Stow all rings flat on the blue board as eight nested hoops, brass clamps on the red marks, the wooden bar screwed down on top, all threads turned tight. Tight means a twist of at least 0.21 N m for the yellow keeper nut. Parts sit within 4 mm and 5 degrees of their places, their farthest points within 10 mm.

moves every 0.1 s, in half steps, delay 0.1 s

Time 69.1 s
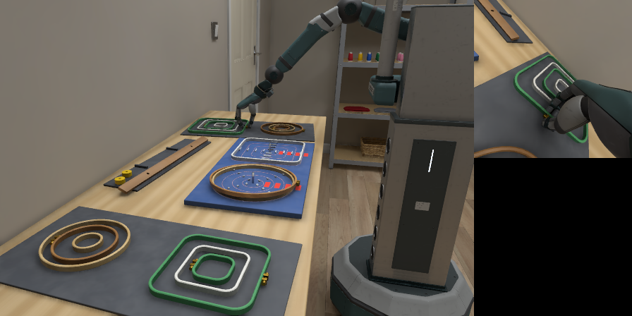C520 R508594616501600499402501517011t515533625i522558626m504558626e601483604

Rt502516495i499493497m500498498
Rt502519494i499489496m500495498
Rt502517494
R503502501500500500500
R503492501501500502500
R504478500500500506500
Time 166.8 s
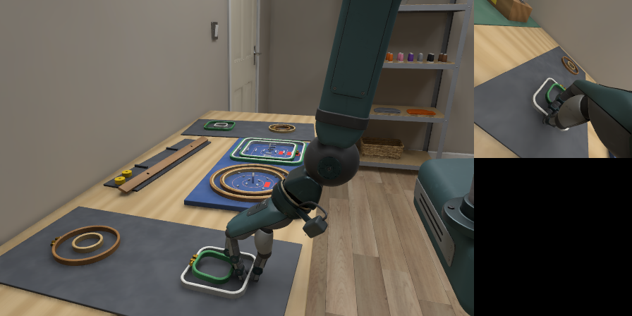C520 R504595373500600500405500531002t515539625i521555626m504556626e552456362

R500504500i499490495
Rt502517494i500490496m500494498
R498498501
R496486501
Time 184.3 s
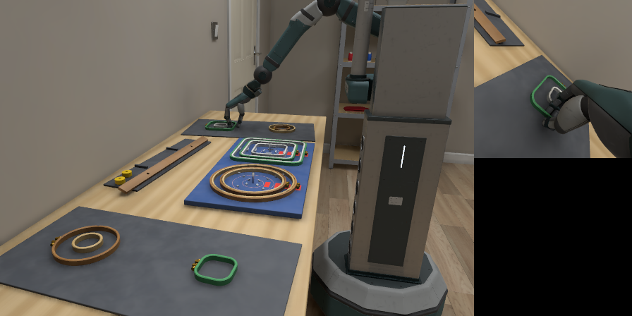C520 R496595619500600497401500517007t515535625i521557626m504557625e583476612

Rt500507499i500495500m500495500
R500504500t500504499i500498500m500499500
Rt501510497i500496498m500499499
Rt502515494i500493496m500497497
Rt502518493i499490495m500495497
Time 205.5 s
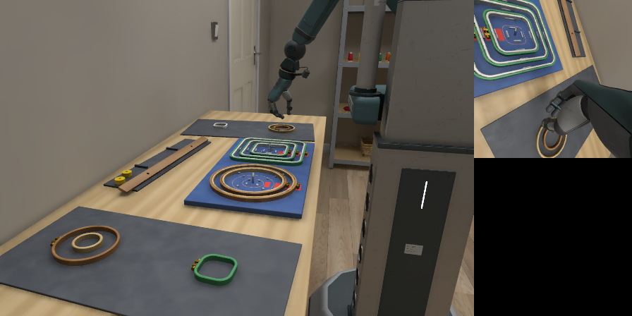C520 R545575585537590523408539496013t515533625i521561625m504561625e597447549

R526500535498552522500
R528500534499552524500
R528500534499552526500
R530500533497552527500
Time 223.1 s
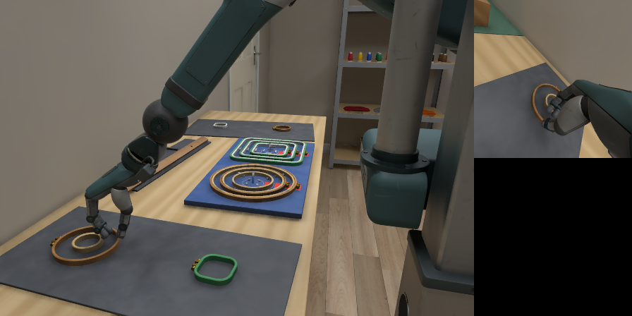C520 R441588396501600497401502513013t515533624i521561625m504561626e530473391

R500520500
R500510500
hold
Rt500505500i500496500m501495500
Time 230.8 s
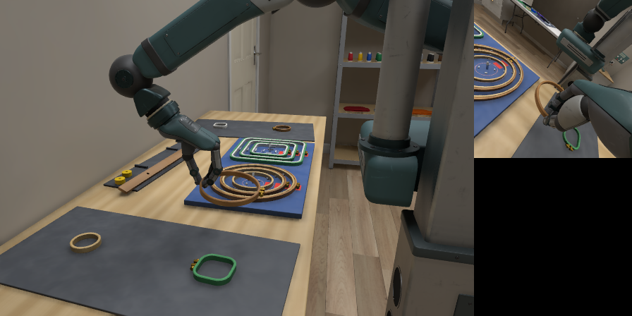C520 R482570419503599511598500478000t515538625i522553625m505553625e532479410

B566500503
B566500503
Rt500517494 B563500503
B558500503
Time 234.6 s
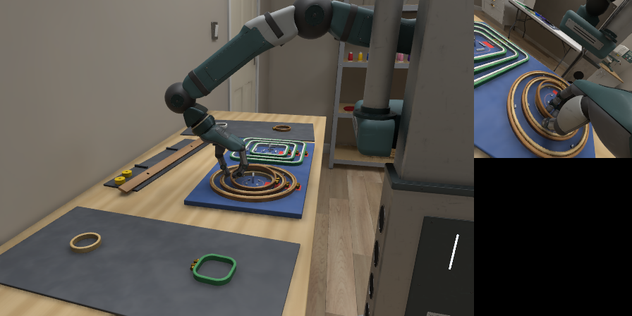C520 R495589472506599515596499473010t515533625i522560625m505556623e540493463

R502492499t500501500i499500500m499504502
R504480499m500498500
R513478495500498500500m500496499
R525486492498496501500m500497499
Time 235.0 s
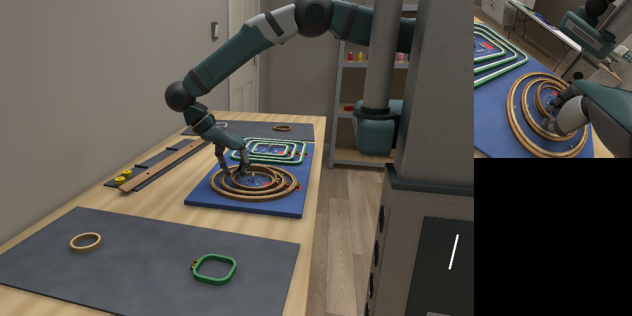C520 R496588472506599515596498473015t515533624i521561625m504564626e541491463

R545492489496492500500m500498500
R559496486494490500500
R553496486494492502500
R537496490496494501500
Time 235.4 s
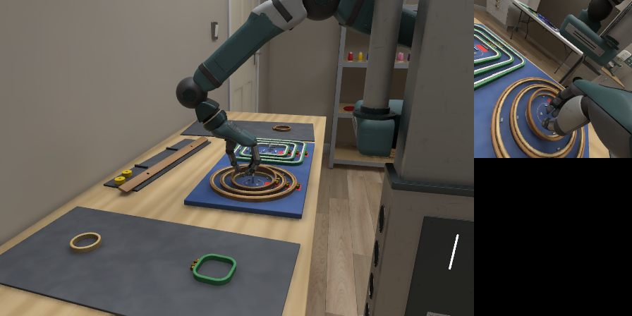C520 R504586469505599512598498478013t515533624i521561625m504561625e544481462

R518500497
R506500500
hold
hold
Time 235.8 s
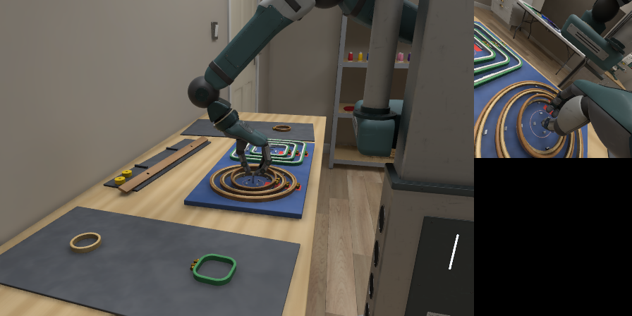C520 R509585468504599511598499481013t515533624i521561625m504560625e547477461

Rt500494500i500506500m500506500
Rt500482500i500518500m500518500
Rt500471500i500527500m500524500
Rt500465500i500534500m500529501
Rt500472499i500528498m500529500
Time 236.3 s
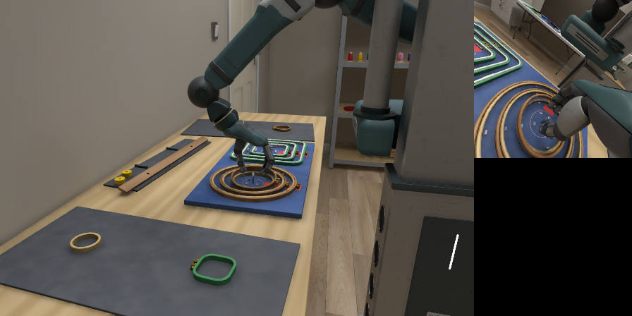C520 R509585468504599511598498481045t515517625i521578626m504576626e547477461

Rt500483497m500521499
Rt500493498
hold
hold
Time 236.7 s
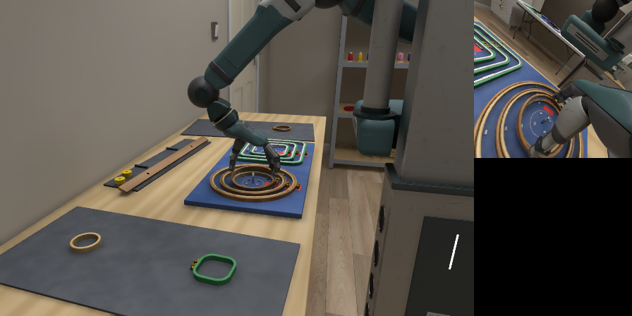C520 R509585468504599511598498481096t515489623i521602626m504605625e547477461

R500506500t500501500i500503499m500499500
R500512500
R500516500
R500516500
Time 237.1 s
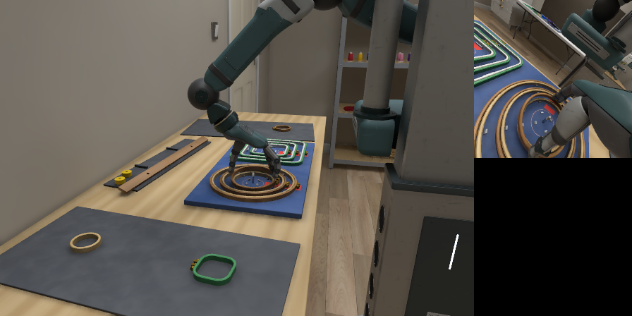C520 R509587468504599511598498481096t515489623i521602625m504605625e546478461

R502516499
R500514500
R500510500
Rm500499501
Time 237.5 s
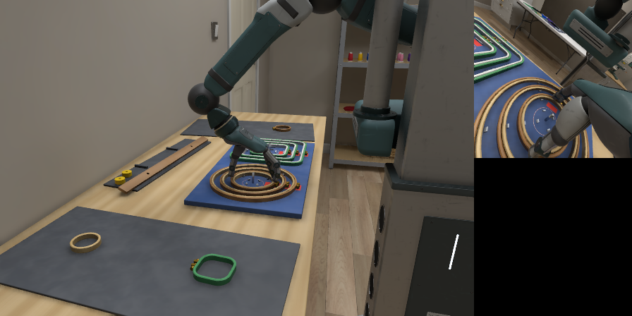C520 R509590468504599511598498481096t515488623i521602625m504606625e545480461

hold
R502504499500500500500m501498501
hold
Rm501498501
Rt501501500
hold
Rt501503500
Rt501505501
Rt501504501m501497501
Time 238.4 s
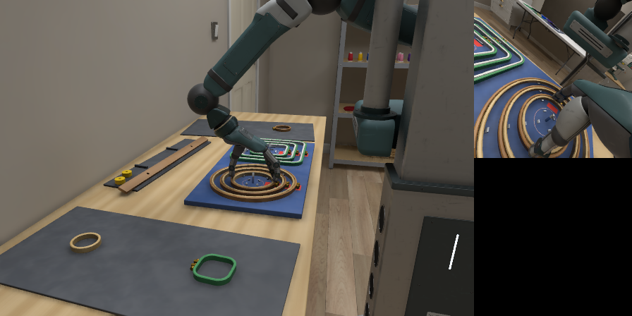C520 R509589468505599511598498481096t515490623i521603625m504606625e545480461

Rt500502500i500503499m502498501
R500496496t500501500
R500482496
R501464497t500498500m501500500
R501450497t499509502i500493501m499495499
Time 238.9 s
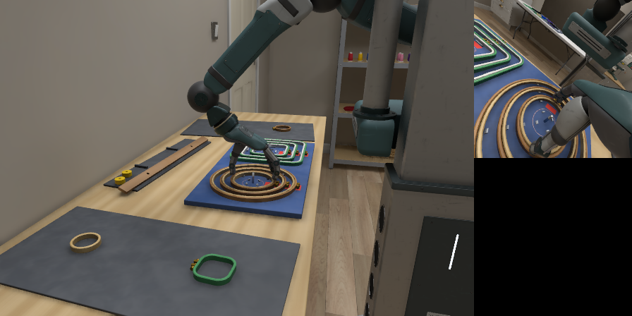C520 R509587468504599511598498481096t516493623i521605624m505604626e546479461

R500442500t499510502i500488501m499490499
R500442500t499509501i500489500m499489499
R500456500t500504500i500493499m499490500
R502472499t500503500i500499499m499495500
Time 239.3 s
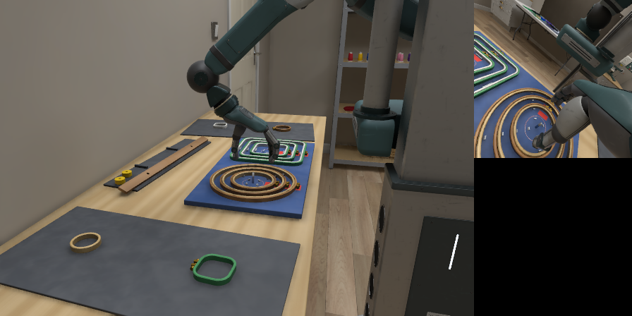C520 R509575468504599511598498481076t515502625i521592626m505594625e550472461

R500488500t500499500m500499500
R500496500t500504500i500497500m500499500
Rt500499500i501500500
Rt500505500i500496500m500497500
Rt500499500i500499500m500499500
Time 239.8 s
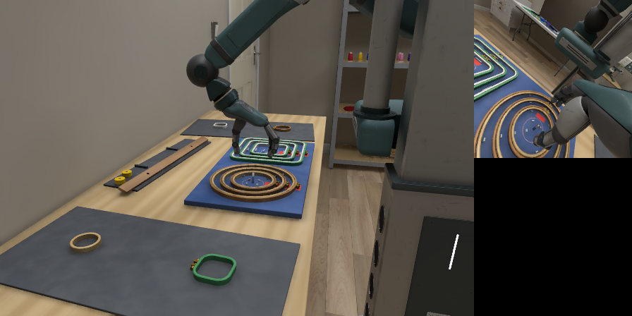C520 R509573468504599511598498481071t515504625i521590625m504590625e551470461

Rt500506500i500496500m500498500
Rt500499500i500501500m500500501
Ri500501500m500500501
R498500501m500501500
R494500502506506504500
R487500505512514508500
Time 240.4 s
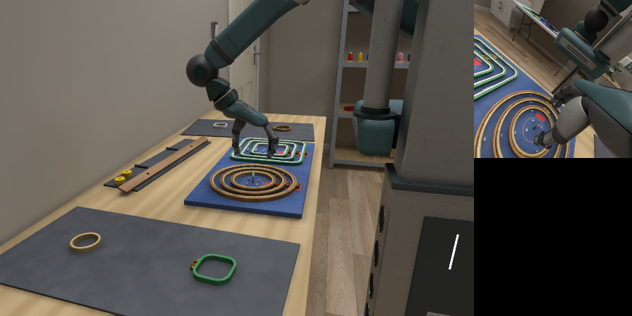C520 R509573468504599511598498481069t515505625i521589625m504589626e551470461

R478500509520526512500
R468502512526536518500
R465504514527542520500
R462502513528544521500
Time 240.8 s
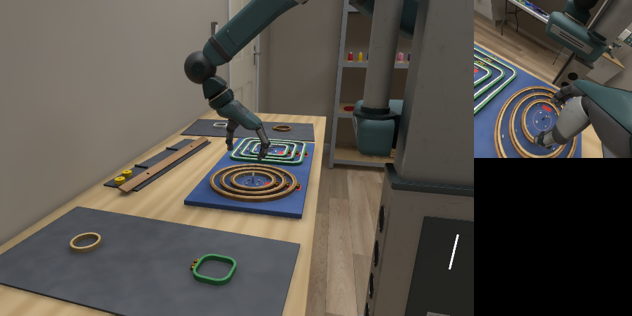C520 R503573471497596526591513461069t515505625i521589625m504589625e551470461

R463502510525544520500
R461502509523546521500
R461502509521546522500
R460502507519546523500
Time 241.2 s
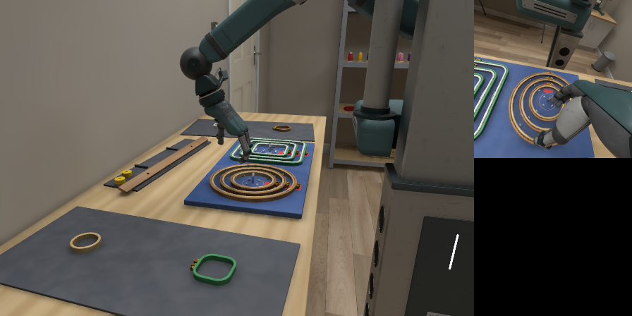C520 R495573474495589545569535437069t515505625i521589625m504589625e550471462

R458500503517548521500
R458500501515548522500
R458500501513548523500
R460500501511550524500
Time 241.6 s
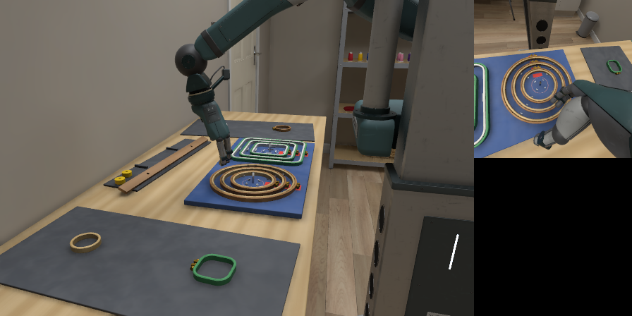C520 R487573474499583555541551424069t515505625i521589625m504589625e549472462

R457500500509550522500
R456502498507550523500
R456502498505550524500
R458500497502550523500
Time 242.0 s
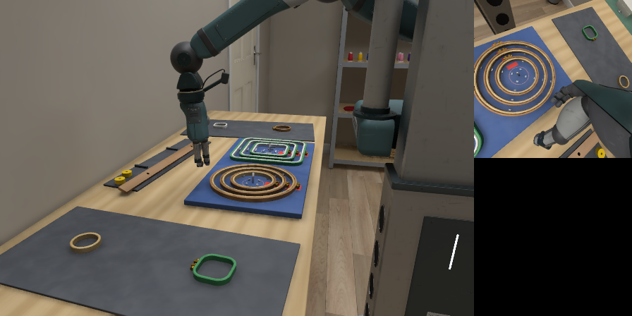C520 R476574474508580560497560420069t515505625i521589625m504589625e548474462

R457500495500550523500
R457502493499550524500
R456502491496550523500
R456502491494550524500
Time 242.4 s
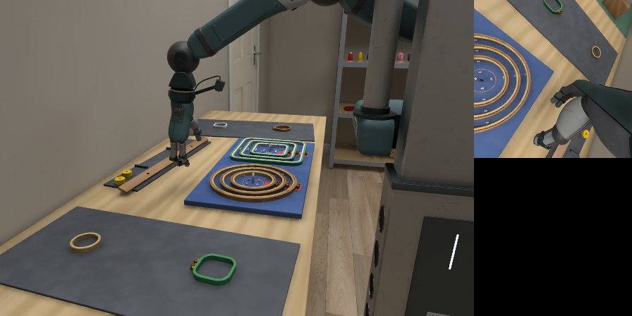C520 R467574473517582555458556429069t515505625i521589625m504589625e547476462

R458502491492548524500
R458502491490548525500
R458502491488548524500
R458502491486548525500
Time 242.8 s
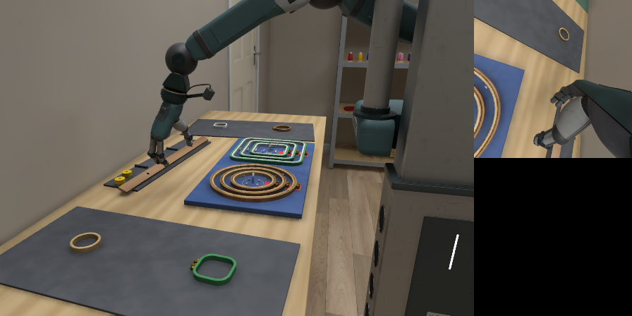C520 R458575470520588542426542447069t515505625i521589625m504589625e546477462

R460500490484548525500
R460500490482546524500
R460500492482544524500
R460502492480544525500
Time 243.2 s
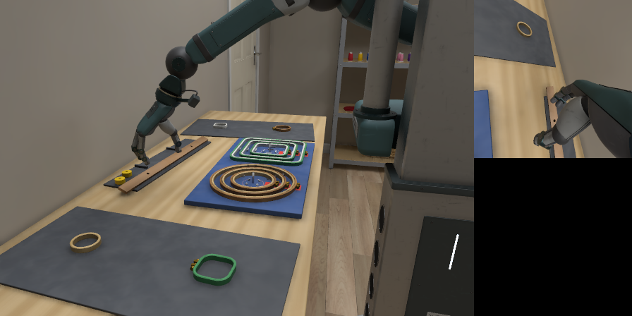C520 R449575468516596524406522473069t515505625i521589625m504589625e546478462

R462502491477544524500
R467500491476538522500
R474500493481528518500
R485500495488518513500
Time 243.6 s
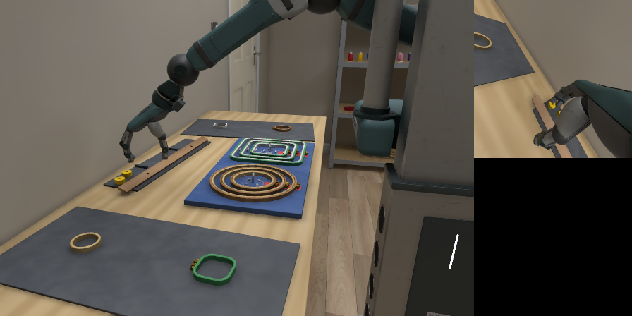C520 R441576465504600504400504500069t515505625i521589625m504589625e545480462

R495500498494508507500
hold
hold
R500500500 B499500500
B492500501
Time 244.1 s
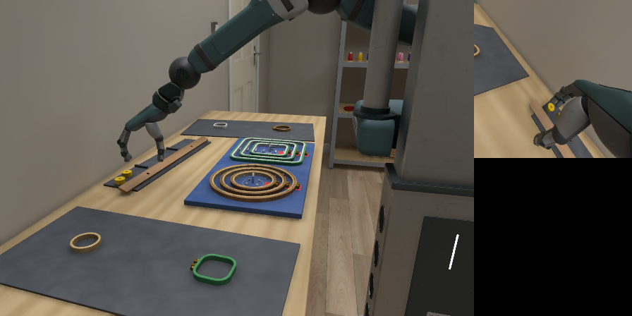C520 R439576465500600500400500506069t515505625i521589625m504589625e545480462

B480500502
B466500504
B454500505
B445500506
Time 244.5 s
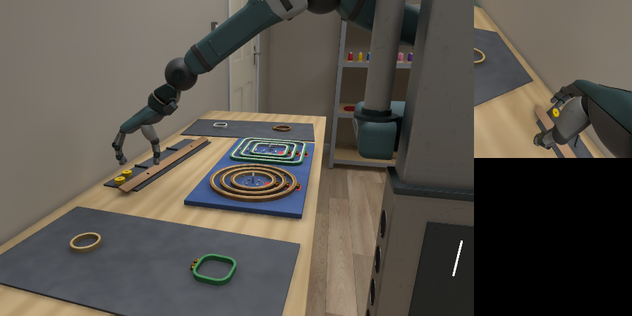C520 R437576456500600500400500505069t515505625i521589625m504589625e543480454

B440500506
B437500507
B438500507
B441499507
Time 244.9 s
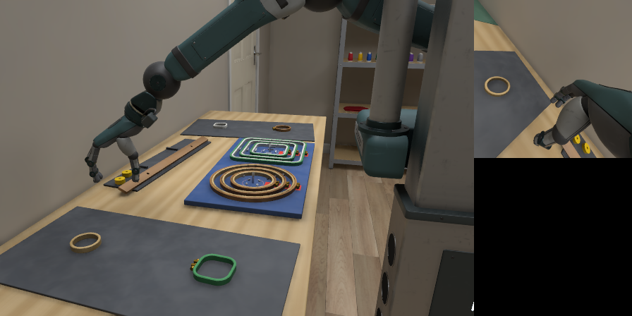C520 R431576429500600500400500503069t515505625i521589625m504589625e537480429

B448500506
B459500504
B471500503
B484500502
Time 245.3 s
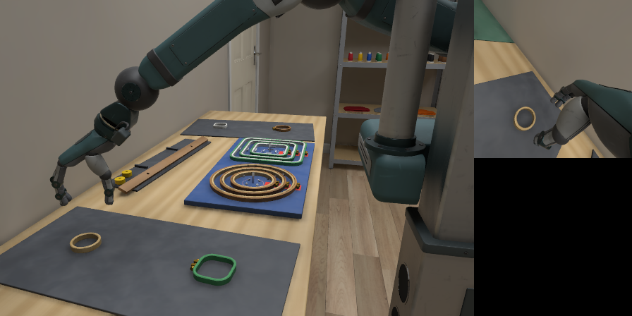C520 R426576403500600500400500502069t515505625i521589625m504589625e532480405

hold
hold
hold
hold
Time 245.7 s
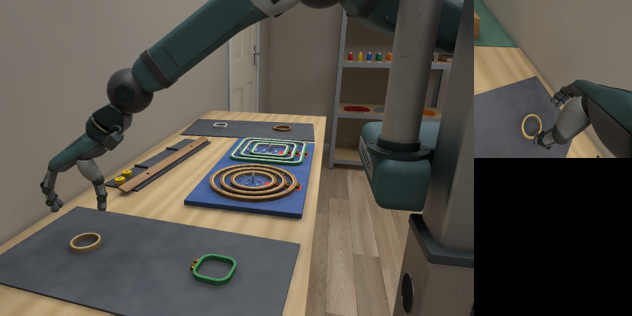C520 R425576399500600500400500501069t515505625i521589625m504589625e531480401

hold
hold
hold
hold
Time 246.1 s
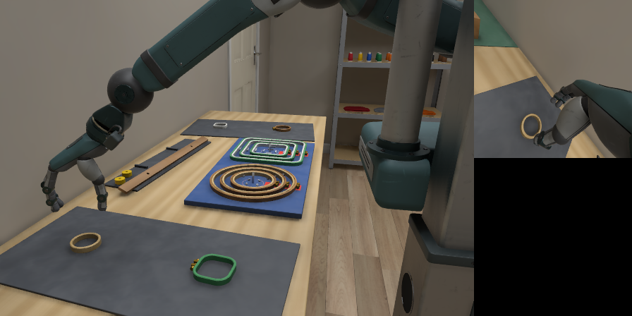C520 R425576399500600500400500501069t515505625i521589625m504589625e531480401

hold
R500514500
R500530500
R500554500
R501568502
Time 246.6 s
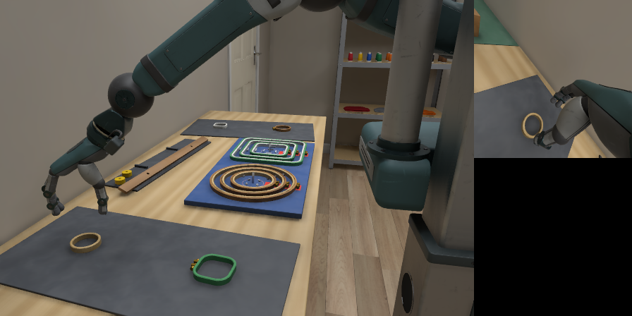C520 R425579399500600500400500501069t515505625i521589625m504589625e530482401

R503566501
R502550499
R500534500
R500520500
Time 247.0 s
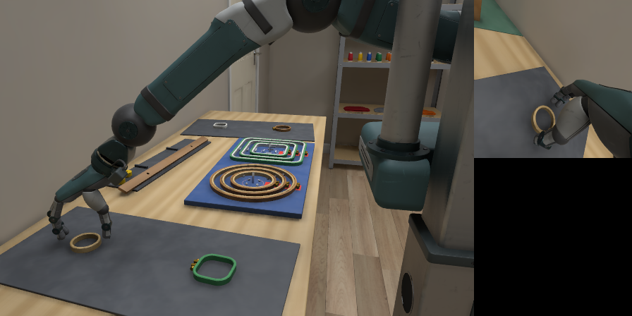C520 R425592399500600500400500501069t515505625i521589625m504589625e527490401

R502510499
hold
hold
R500500500t500503500i500495500m500495500
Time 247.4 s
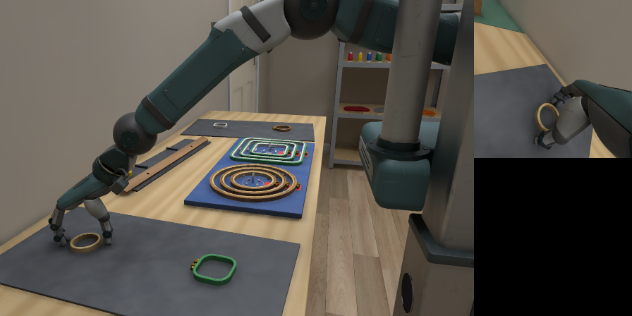C520 R425595399500600500400500501069t515505625i521589625m504589625e527491401

hold
Rt500503500i500495500m500495500
Rt500503500i500495500m500495500
Rt500503500i500495500m500495500
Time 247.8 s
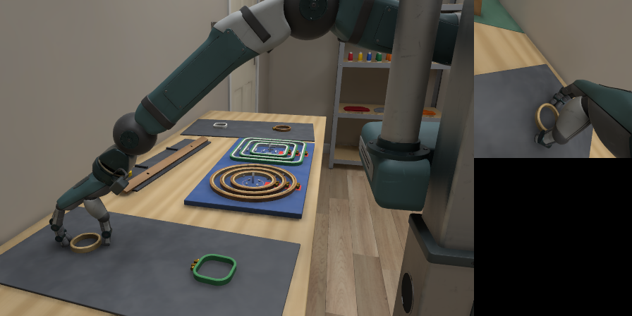C520 R425595399500600500400500501062t515507625i521583625m504585625e527492401

Rt500503500i500495500m500495500
Rt500503500i500495500m500495500
Rt500504500i500495500m500495500
Rt500499500i500499500m500495500
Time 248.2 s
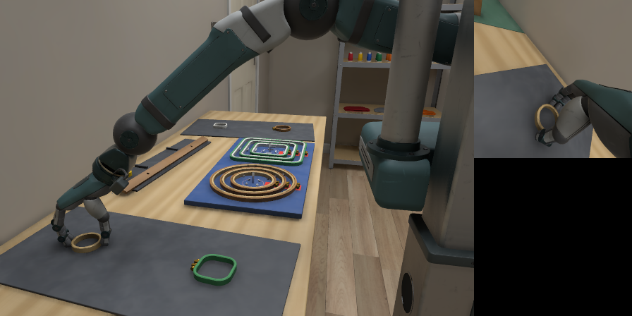C520 R425595399500600500400500501053t515510625i521578626m504579625e527492401

Rm500495500
Rt500501500i500499500m500499500
Rt500509499i500495499m500499499
Rt501516499i500491499m500498499
Rt501518498i500490498m500496499
Rt501516498i500490498m500495499
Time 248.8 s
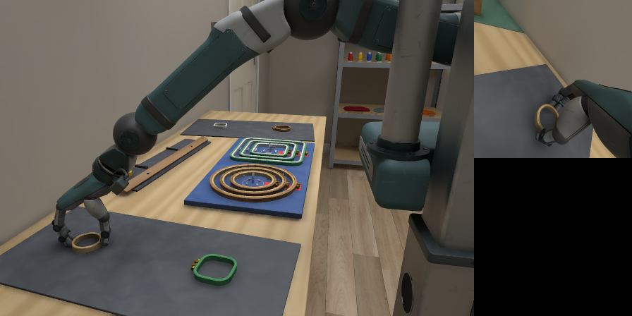C520 R425595399500600500400500501050t515511624i521576625m504577625e527492401

Rt501517498i499488498m500493499
R500498500
R500488500
R500476500
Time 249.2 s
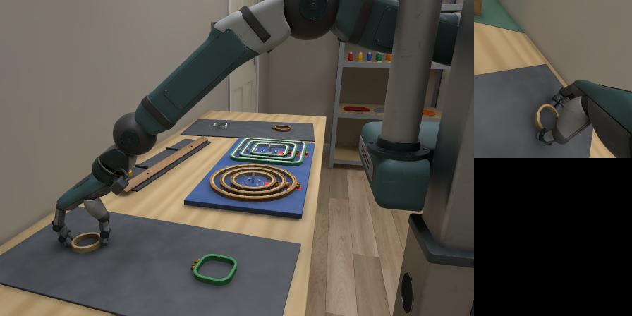C520 R425595399500600500400500501049t515512624i521576625m504576625e527491401

R500460500
R503448501
R505436502
R510434505500502500500
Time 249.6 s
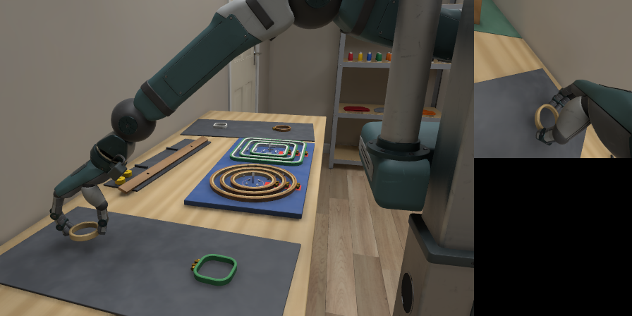C520 R425587399500600500400500501049t515512624i521576625m504576625e528486401

R526448511
R544470519500504500500
R567486530500506500500
R587494537499508498500
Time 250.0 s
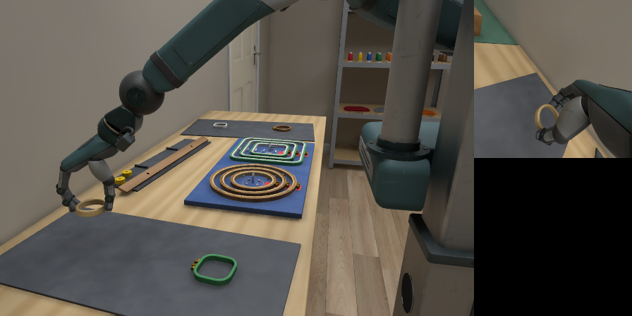C520 R429577401499600500400499503049t515512624i521576625m504576625e534475402

R599498539499508498500
R602498536500508500500
R601498534502508499500
R600498532501508497500
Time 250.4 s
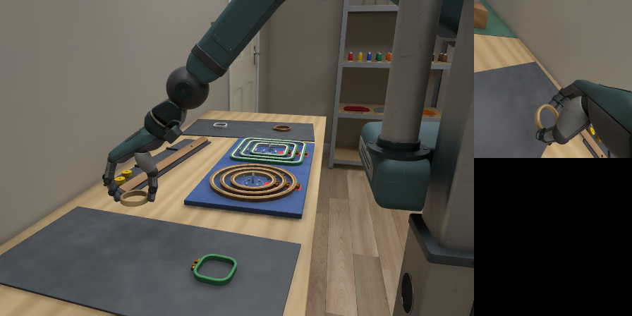C520 R450575409499600500400499509049t515512624i521576625m504576625e543462405

R602500531501508497500
R604500526499508498500t500517498
R604498524499508498500
R603498522499508498500
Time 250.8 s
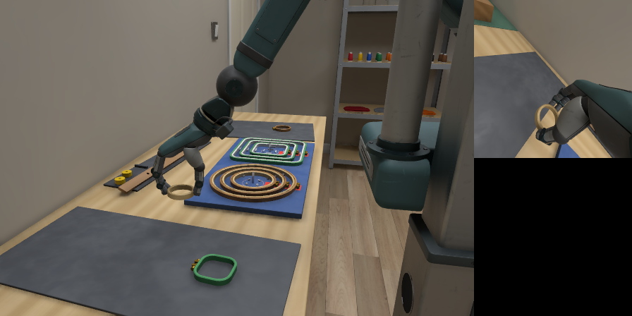C520 R470575415499600500401499514049t515512624i521576625m504576625e554452408

R597498518501508497500
R587498514501506497500
R564500510500504500500
R539500506500504500500
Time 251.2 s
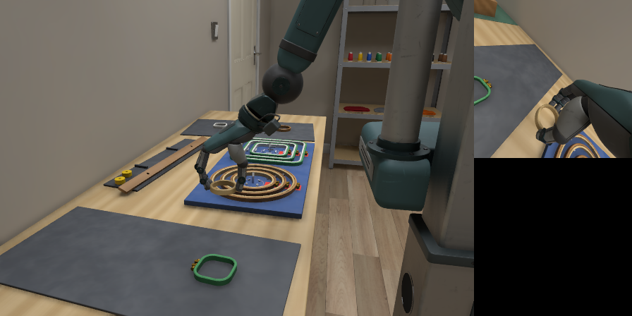C520 R493575419499600500402499520049t515512624i521576625m504576625e563445409

R519500504
hold
hold
hold
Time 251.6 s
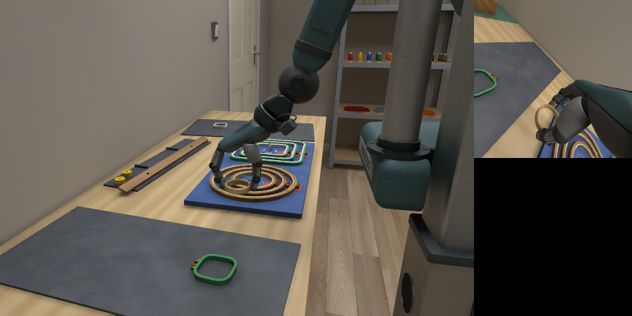C520 R498575420499600500402499522049t515512624i521576625m504576625e566443409

hold
B501500500
B508500499
B521500498
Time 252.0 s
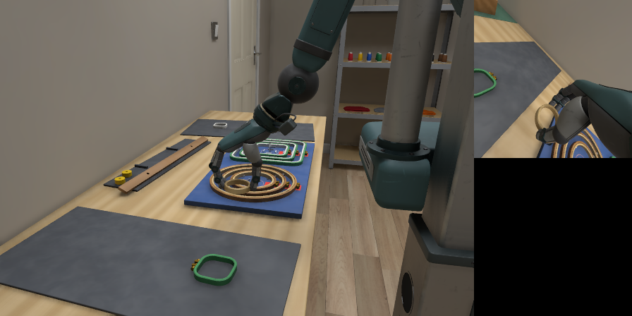C520 R498575420499600500402499522049t515512624i521576625m504576625e566443409

B536500496
R502500506 B549500494
B557499492
B559499492
